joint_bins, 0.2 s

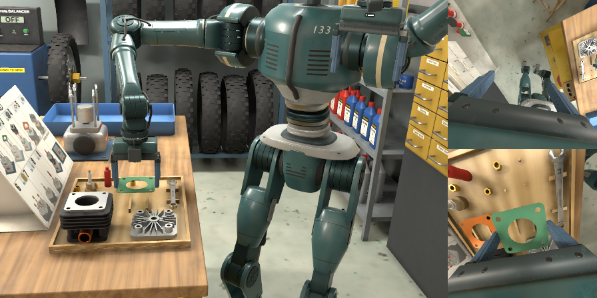R joints 93 59 -122 106 -97 62 12, 414 -302 78, 0 0 -100, -59 80 0, 95. L joints -16 135 42 114 -44 87 -134, 346 233 439, 0 0 -100, 0 -100 0, 110. Torso joints 459. Base. Camera 1278 451 617, -81 -46 -36, -51 86 3

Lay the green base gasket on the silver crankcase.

147 152 130 144 134 146 133 215 128 128 127 129 128 127 128 255 130 128 128 128
